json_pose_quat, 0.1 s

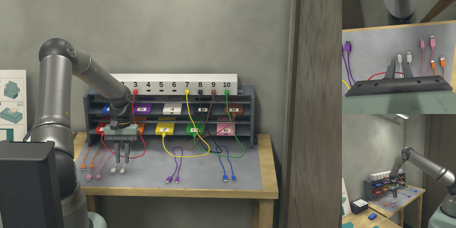R 581 -61 48, -18 0 -98, -1 100 0, 20. Camera -1126 -412 978, 91 9 -40, 9 -100 -3
{"arm": {"position": [0.581, -0.061, 0.048], "rotation": [0.090, 0.007, -0.996, 0.001], "gripper": 0.020}}

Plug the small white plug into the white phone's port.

{"arm": {"position": [0.582, -0.060, 0.042], "rotation": [0.090, 0.003, -0.996, 0.000]}}
